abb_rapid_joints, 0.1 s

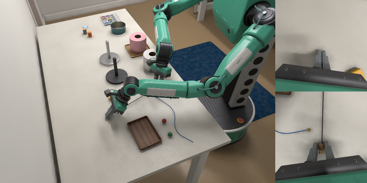R joints 71 -3 -87 77 -120 67 -134, 586 227 799, 24 34 -91, 61 -78 -13, 20. L joints 56 26 -37 55 -146 61 16, 874 367 799, 61 3 -79, 6 -100 0, 1. Torso joints 567. Camera 835 1085 1676, -11 -69 -72, -98 19 -3
T_ROB_R: MoveAbsJ [71.4,-3.5,-87.3,76.6,-120.3,67.1,-134.2], vmax, fine, tool0;
T_ROB_R: g_MoveTo 20.5;
T_ROB_L: MoveAbsJ [55.6,26.1,-37.1,55.0,-145.6,60.8,16.5], vmax, fine, tool0;
T_ROB_L: g_MoveTo 0.7;
Set_torso [566.7];

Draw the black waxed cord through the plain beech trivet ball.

T_ROB_R: MoveAbsJ [71.4,-3.5,-87.3,76.5,-120.3,67.1,-134.2], vmax, fine, tool0;
T_ROB_R: g_MoveTo 45.5;
T_ROB_L: MoveAbsJ [55.7,26.1,-37.2,54.9,-145.6,60.7,16.4], vmax, fine, tool0;
T_ROB_L: g_MoveTo 0.0;
